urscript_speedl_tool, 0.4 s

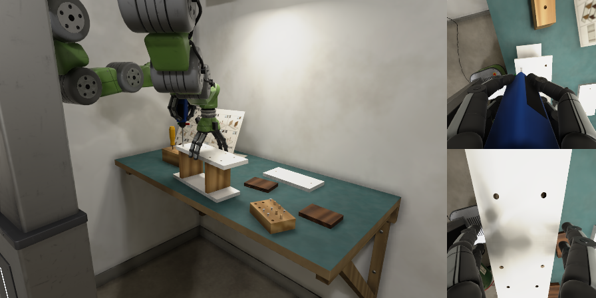R -59 344 1130, 0 100 1, 78 -1 63, 126, tips 19 -77 145, 18 76 146, -18 76 146, -18 -77 145. L -175 212 1212, 0 100 -1, 85 1 52, 18, tips 21 15 144, 18 -18 145, -18 -17 145, -18 17 145. Base. Camera 503, 0 28 96, 100 0 0

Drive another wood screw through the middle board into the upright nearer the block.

speedl(in_tool([-0.008, 0.000, -0.060, 0.00, 0.00, 0.00]), a=5) # right
rq_move(0) # right
set_thumb([0.000, 0.000, 0.000]) # right
set_index([0.000, 0.000, 0.000]) # right
set_middle([0.000, 0.000, 0.000]) # right
set_ring([0.000, 0.002, -0.001]) # right
speedl(in_tool([-0.011, 0.041, -0.036, 0.00, 0.00, 0.00]), a=5) # left
rq_move(249) # left
set_thumb([0.000, 0.000, 0.000]) # left
set_index([0.000, 0.000, 0.000]) # left
set_middle([0.000, 0.000, 0.000]) # left
set_ring([0.000, 0.000, 0.000]) # left
set_base([0.000, 0.000, 0.000])
